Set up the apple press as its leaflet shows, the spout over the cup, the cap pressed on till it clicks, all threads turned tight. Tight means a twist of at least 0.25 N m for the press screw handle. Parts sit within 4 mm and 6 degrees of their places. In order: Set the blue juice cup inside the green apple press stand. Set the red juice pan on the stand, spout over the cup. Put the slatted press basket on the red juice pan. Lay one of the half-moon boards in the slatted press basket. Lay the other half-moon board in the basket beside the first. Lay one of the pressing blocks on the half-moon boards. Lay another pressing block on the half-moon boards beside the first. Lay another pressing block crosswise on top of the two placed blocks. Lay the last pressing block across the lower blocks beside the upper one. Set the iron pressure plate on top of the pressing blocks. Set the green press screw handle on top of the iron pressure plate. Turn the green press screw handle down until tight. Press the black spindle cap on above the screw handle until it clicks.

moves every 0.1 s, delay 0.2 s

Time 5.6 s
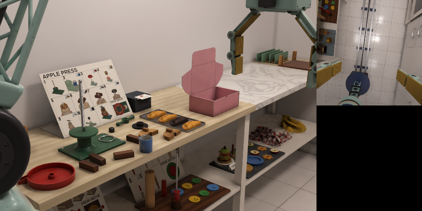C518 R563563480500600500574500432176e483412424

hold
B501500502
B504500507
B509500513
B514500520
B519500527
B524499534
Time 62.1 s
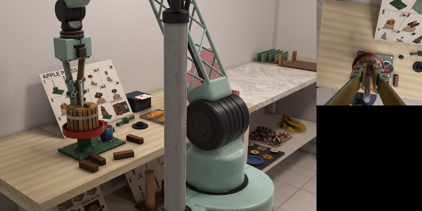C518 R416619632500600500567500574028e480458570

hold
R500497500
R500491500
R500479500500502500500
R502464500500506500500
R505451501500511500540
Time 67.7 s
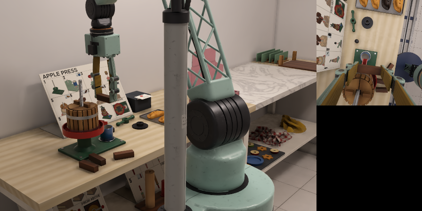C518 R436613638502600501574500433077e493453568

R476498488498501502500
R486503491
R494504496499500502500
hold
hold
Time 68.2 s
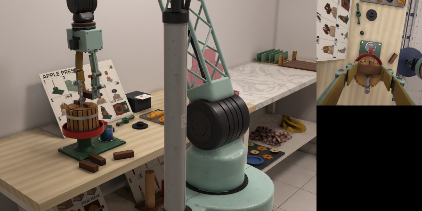C518 R427612633501600500574500433077e489453566

R498504498
R496508496
R497511496
R499512497
R499511499
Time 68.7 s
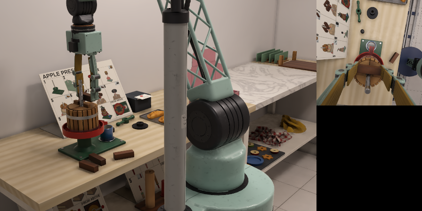C518 R426615632500600500574500433077e488454566

R499508500
R500504500
hold
hold
R500501500500500500515
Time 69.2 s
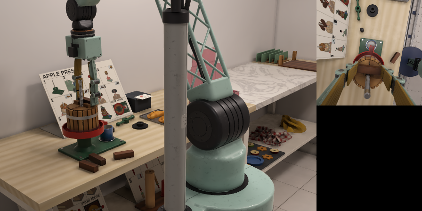C518 R426618632500600500574500433077e486455568

hold
hold
hold
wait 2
R500496501
R500489501
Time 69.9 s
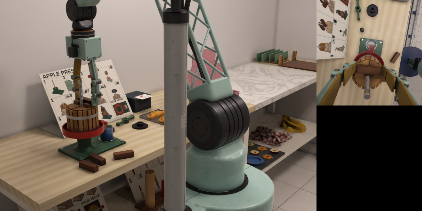C518 R426619632500600500574500433092e486455568

R500477499
R500463498
R501452494500499500508
R502446487
R503450477499498499500
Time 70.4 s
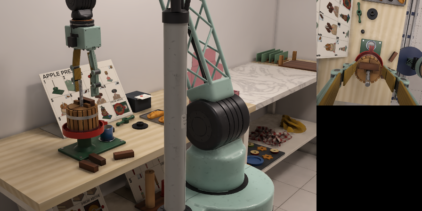C518 R426603631499600501574501433092e493450561

R504460468499498499500
R503477461
R504494455499499499500
R505513454499498499500
R505530454498497499500
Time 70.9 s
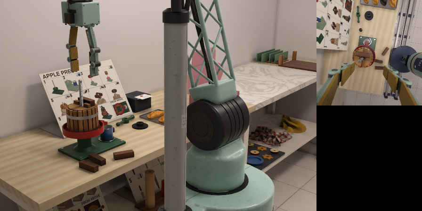C518 R428586613499600502576502435100e505443543

R505542458
R504550465498498500500
R504554471
R502557476498498501500
R502559482498497501500
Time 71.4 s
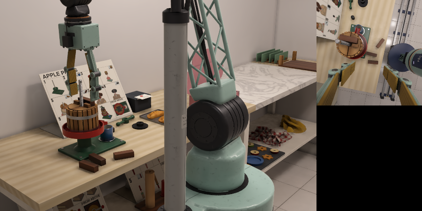C518 R430612592501600501578500438100e500444541

R502560486
R502560489499498501500
R502558492
R501553495500499501500
R500545497500499501500
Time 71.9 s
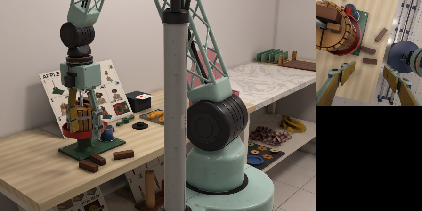C518 R431644585501600500580499441100e478453554

R501532498
R501521499
R501512499
hold
R500501500
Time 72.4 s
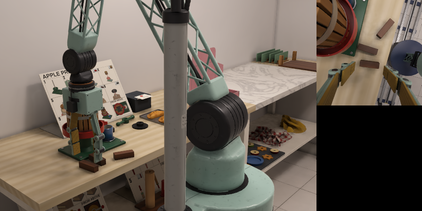C518 R431657585500600500581500441100e465462562

hold
hold
R500504500
R500510500
R500516500
